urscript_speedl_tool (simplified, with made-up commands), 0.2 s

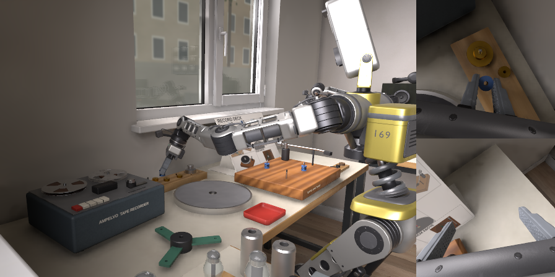R 504 220 1684, -24 83 51, 90 0 43, 110. L -180 367 1208, -45 89 -8, -13 2 99, 22. Base. Camera 1172, 0 19 98, 100 -1 0

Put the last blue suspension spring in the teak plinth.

right: speedl(in_tool([0.000, 0.000, 0.000, 0.00, 0.00, 0.00]), a=5)
right: rq_move(0)
left: speedl(in_tool([-0.063, -0.051, -0.185, -0.17, -0.41, 1.19]), a=5)
left: rq_move(224)
set_base([0.000, 0.000, 0.00])
